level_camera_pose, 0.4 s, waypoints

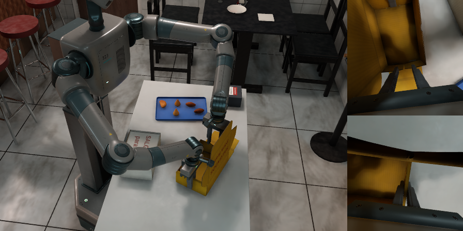R 87 1342 990, 1 100 0, -52 1 -85, 10. L 208 1287 1200, 0 100 0, -84 0 54, 46. Base. Camera 1371, 0 67 74, 100 0 0
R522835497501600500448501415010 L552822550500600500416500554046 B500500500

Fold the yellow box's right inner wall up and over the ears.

R522839498501600501447501415022 L552825550500600500416500554047
